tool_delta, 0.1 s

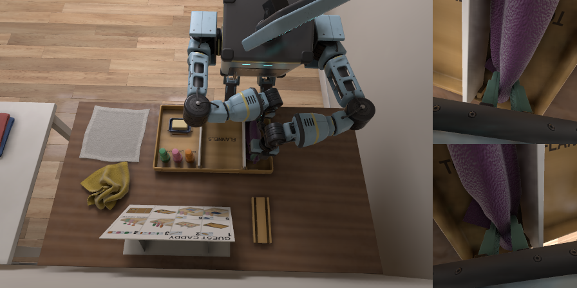R 182 1119 603, -23 97 9, -97 -23 -1, 18. L 184 1117 413, -22 97 -8, 98 22 -3, 18. Base. Camera 1157, 1 92 39, 100 -1 0

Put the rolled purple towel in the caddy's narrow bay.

R499500504498500501492 L498500503501500500492 B500500500
